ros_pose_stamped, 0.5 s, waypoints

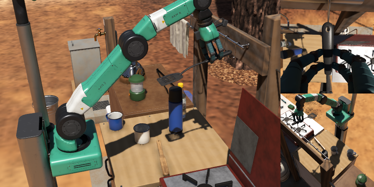R 668 9 547, 27 0 -96, 6 -100 1, 17, tips 18 -15 146, 18 18 146, -18 16 146, -18 -14 146. Camera 89 -1239 1072, 18 88 -45, 97 -23 -5
pose: {position: {x: 0.6678, y: 0.0092, z: 0.5475}, orientation: {x: 0.990, y: 0.031, z: 0.137, w: 0.002}}
gripper: {position: 0.0171}
thumb: {thumb_x: 0.0184, thumb_y: -0.0147, thumb_z: 0.1458}
index: {index_x: 0.0184, index_y: 0.0183, index_z: 0.1463}
middle: {middle_x: -0.0184, middle_y: 0.0158, middle_z: 0.1459}
ring: {ring_x: -0.0184, ring_y: -0.0137, ring_z: 0.1457}

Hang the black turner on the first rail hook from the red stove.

pose: {position: {x: 0.6683, y: 0.0091, z: 0.5343}, orientation: {x: 0.990, y: 0.031, z: 0.137, w: 0.002}}
gripper: {position: 0.0023}
thumb: {thumb_x: 0.0184, thumb_y: 0.0087, thumb_z: 0.1340}
index: {index_x: 0.0184, index_y: -0.0165, index_z: 0.1276}
middle: {middle_x: -0.0184, middle_y: -0.0179, middle_z: 0.1273}
ring: {ring_x: -0.0184, ring_y: 0.0193, ring_z: 0.1267}
